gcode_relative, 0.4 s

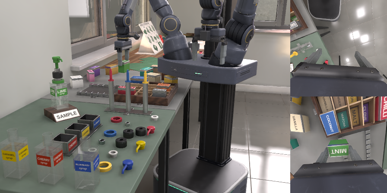R 268 -357 152, 0 0 -100, 97 24 0, 63. L 409 237 259, 0 0 -100, 0 100 0, 110. Base. Camera 1537 862 495, -73 -62 -29, -64 77 0

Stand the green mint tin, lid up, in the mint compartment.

T1 G91 G1 X23.7 Y89.0 Z0.2 A0.1 B-0.1 C38.3 S57.0
T2 G91 G1 X0.0 Y0.3 Z-0.1
